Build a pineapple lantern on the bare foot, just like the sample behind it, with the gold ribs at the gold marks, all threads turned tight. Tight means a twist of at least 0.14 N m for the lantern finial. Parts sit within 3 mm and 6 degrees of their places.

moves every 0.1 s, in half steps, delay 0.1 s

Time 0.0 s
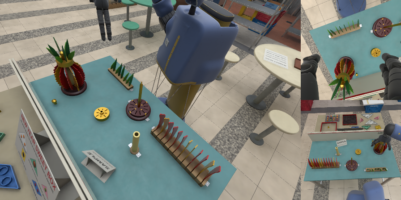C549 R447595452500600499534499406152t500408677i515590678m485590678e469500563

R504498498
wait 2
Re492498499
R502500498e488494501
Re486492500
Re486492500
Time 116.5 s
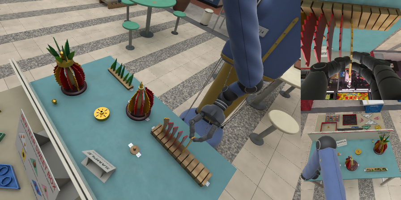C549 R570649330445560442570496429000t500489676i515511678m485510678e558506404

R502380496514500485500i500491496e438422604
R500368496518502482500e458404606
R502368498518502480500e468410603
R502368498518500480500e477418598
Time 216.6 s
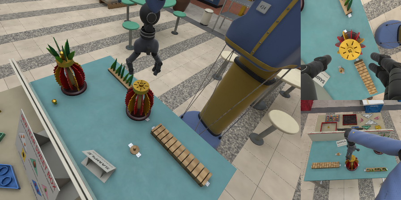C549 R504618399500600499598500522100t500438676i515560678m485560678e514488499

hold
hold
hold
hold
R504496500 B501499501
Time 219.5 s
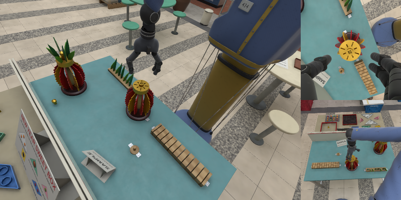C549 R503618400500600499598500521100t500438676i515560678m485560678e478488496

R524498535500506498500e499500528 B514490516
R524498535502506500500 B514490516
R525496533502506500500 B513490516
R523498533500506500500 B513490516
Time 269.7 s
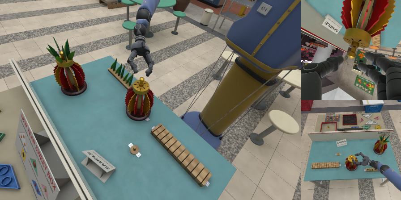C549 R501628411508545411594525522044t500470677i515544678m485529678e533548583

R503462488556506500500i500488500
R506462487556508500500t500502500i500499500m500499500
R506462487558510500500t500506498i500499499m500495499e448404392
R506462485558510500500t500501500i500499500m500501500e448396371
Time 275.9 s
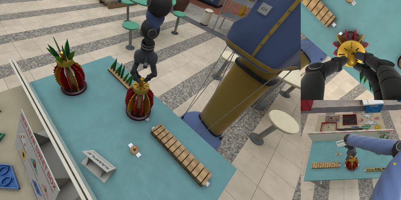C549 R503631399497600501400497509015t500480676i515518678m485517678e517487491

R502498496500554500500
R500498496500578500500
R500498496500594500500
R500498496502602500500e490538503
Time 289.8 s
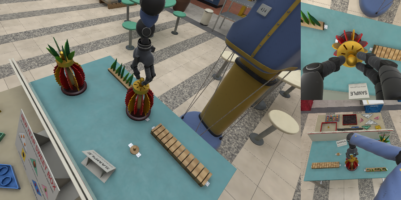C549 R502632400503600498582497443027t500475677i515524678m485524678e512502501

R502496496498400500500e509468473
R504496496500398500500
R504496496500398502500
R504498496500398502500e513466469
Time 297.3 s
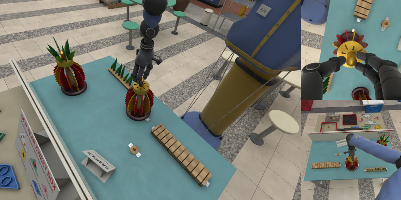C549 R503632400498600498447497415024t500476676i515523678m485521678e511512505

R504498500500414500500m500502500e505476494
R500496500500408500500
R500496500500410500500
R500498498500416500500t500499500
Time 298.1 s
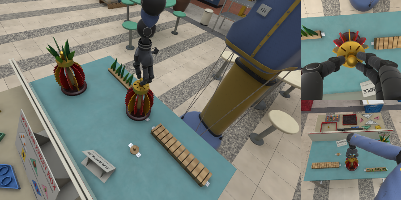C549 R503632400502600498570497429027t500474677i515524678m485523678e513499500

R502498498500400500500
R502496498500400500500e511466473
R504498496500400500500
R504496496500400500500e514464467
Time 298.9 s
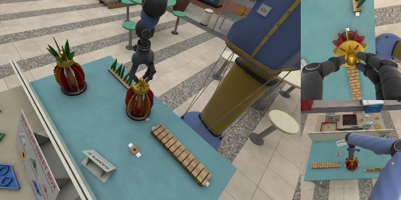C549 R503632399503600501582496558027t500474677i515524678m485523678e518486489

R506496499500394502500e520464464
R506498499500394500500e522464462
R506498499500394500500
R504496498498394500500
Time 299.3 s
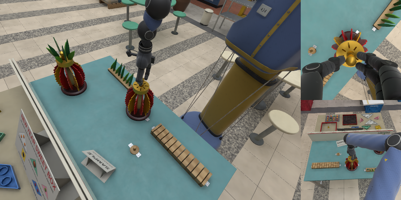C549 R503632399500600504508496600027t500474677i515524678m485523678e524475479

R506498501498396500500e524468468
R506496503500398500500
R506496501500400500500e519476474
R504496500500400500500e505492492
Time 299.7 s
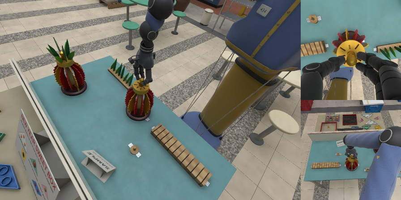C549 R503632399498600503436496577027t500474677i515524678m485523678e529467473

R504498502500404500500e495504508
R504498502498416500500e483520524
R504498500498432500500e474534535
R502496500500458500500e477532528
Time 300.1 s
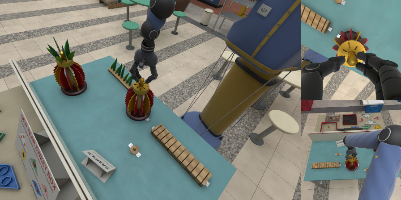C549 R504632399497600501404497527027t500474677i515524678m485523678e529467475

hold
hold
hold
hold
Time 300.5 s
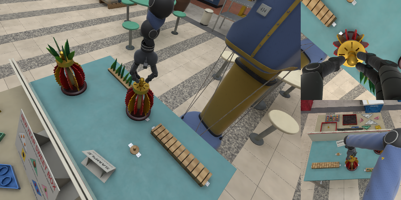C549 R504632399497600501400497509027t500474677i515524678m485523678e526471479

Rt500503500i500497500m500498500
Rt500505500i500496500m500496500
Rt500505500i500496500
Rt500505500i500501500m500496500
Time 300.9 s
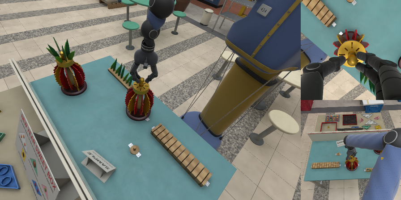C549 R504632399497600501400497509022t500477677i515522678m485521678e526471479

Rt500504500i500501500m500496500
Rt500505498i500496499m500497499
Rt500509496i500490497m500494498
Rt500512494i500488496m500492496
R502498498500502500500t500511496i500490497m500492497
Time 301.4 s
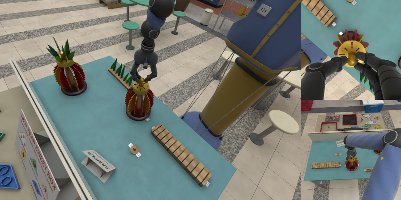C549 R504632399497600501400497509016t500481676i515520678m485518677e526471479

R502496498500524500500t500512496i500489497m500491497e477542526
R502496496500550500500t500513495m500491497e458576552
R500496498500576500500t500515494i500487496m500489497e461578546
R500496496500596500500t500516493i500486495m500488496
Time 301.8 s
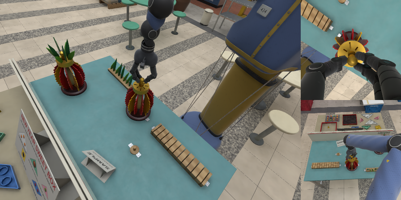C549 R504632399498600501406497533016t500481676i515520678m485518677e522478485

R500496496502606502500m500489496
R500496496502608502500i500488496m500491497
R500496496502606500500t500515494i500489496m500492497
R498496498500606500500e487540513
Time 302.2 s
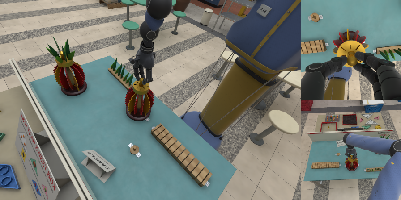C549 R503632399499600503456497590015t500480676i515519678m485517677e517488489

R498496500500606500500t500514494i500489496m500492497
R500496500500604500500
R500496502502602500500i500490496
R500496502502596500500
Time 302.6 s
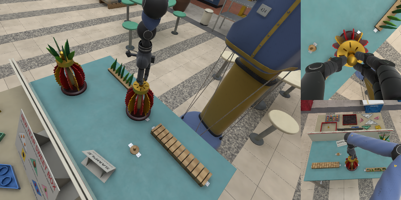C549 R503632399502600502531497595015t500480676i515519678m485517677e514497494

R500496502502590502500e492530513
R502496502500588502500e497512508
R502496502500594500500
R502496504500598500500
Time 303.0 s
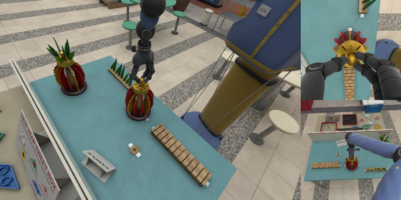C549 R502632399503600501584497555015t500480676i515519678m485517677e513502497

R502494504502602500500e492536519
R504496504502602500500
R504496502500600500500e494534517
R506494503500598500500
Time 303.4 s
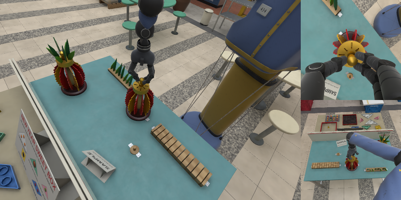C549 R502632399503600499598497482015t500481676i515519678m485517677e511509501

R506494503500598500500e496530516
R506494501500596500500
R506494501500596500500t500515494i500488496m500491496
R506494501500598500500e497528510
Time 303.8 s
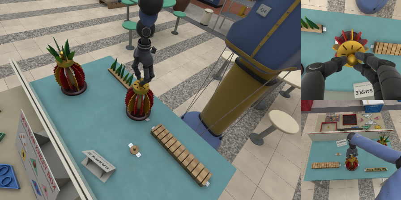C549 R502632400502600497562497422015t500481676i515519678m485517677e510515505

R508494499500598500500
R508494497500596500500e498524504
R506494497500596500500m500491497e500522500
R506494497500594500500e501510494
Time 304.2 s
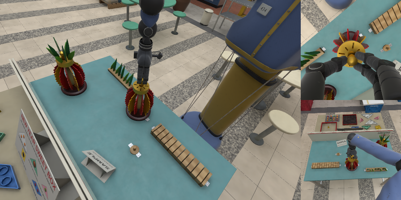C549 R503632400499600497486497401015t500481676i515519678m485517677e510521508

R506494497500582500500e501482492
R505494494500564500500e504450482
R504494496500536500500
hold
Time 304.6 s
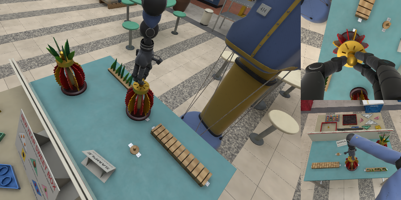C549 R503632400498600498444497417015t500480676i515519678m485517677e510516506

Rt500514494i500490496m500492497
hold
Rt500510497i500493498m500495498
Rt500503499i500498499m500498499
Rt500499500i500501500m500501500
Rt500498500i500502500m500502500
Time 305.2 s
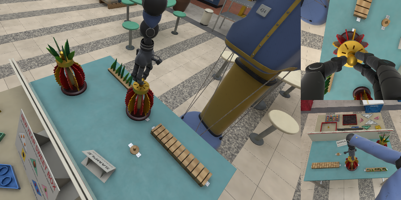C549 R503632400498600498442497419018t500479677i515520678m485518677e511515505

Rt500497500i500503500m500504500
Ri500503500
Rt500498499
hold
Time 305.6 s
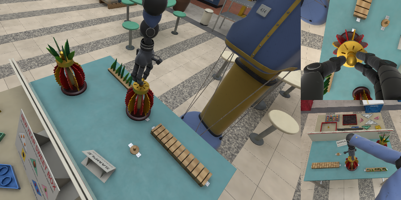C549 R503632400498600498442497418023t500476677i515523678m485521678e511515505

R504498498500494500500t500499500m500502500e500490496
R504498498500472500500e505456489
R502498500500444500500
R502498500500422500500m500501500e505470494
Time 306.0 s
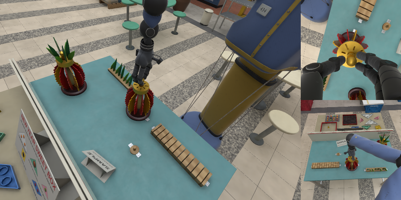C549 R503632400498600497455497411026t500475677i515523678m485523678e511511504

R502496500500410500500
R500496500500408500500
R500498500500412500500
R500498500500416500500
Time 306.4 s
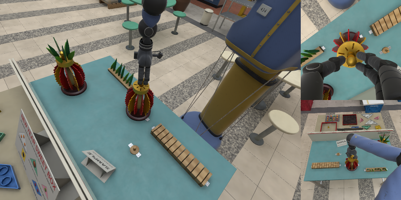C549 R503632400500600497517497402026t500475677i515523678m485523678e512504503

R502496498500412500500i500501500
R500496498500406500500
R500496496500402500500e506476479
R502498496500400500500
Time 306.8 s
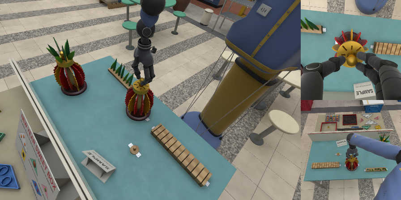C549 R502632400503600498581497441027t500475677i515524678m485523678e513499499

R504498496500398500500e509470473
R504498498500398500500e511464469
R504496496498398500500
R502496496498400500500e513466469
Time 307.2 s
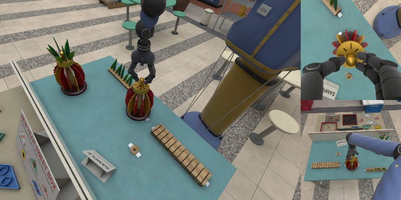C549 R502632400504600500600496503027t500475677i515524678m485523678e515493495

R504498498500400502500
R504496498500396502500
R506496497500394500500e518466462
R504496498500394500500
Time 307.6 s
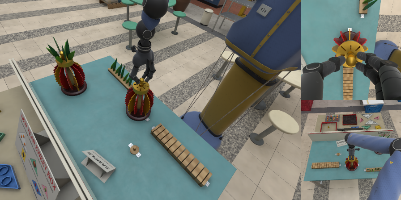C549 R503632399503600502570497571027t500475677i515524678m485523678e518485488

R504498498500396500500e520464462
R506498499498394500500
R506496499498394500500
R506496501500394500500e524466462
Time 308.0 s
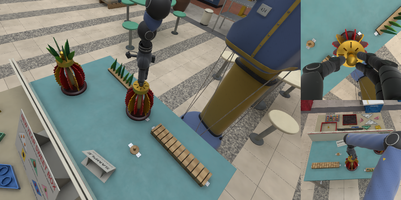C549 R503632399501600503500497600027t500475677i515524678m485523678e523476480

R506496501500396500500
R506498501500398500500
R504496500498400500500e514482483
R504496500498400500500e504494496
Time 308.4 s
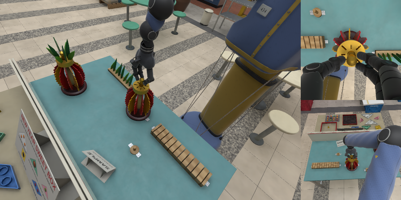C549 R503632399498600503431497572027t500475677i515524678m485523678e529468473

R504498502498408500500e490510513
R504498502500422500500e477530530
R504498500500442500500e474534535
R502498500500470500500e481528522
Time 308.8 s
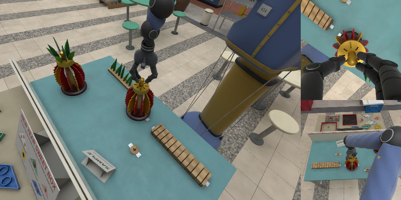C549 R503632400497600501401497513027t500475677i515524678m485523678e526470478

hold
R504496496
hold
hold
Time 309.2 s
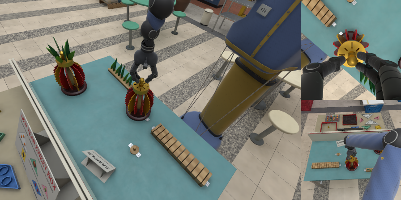C549 R504632399497600501400497509027t500475677i515524678m485523678e526471479

hold
R502498502
hold
R502496500
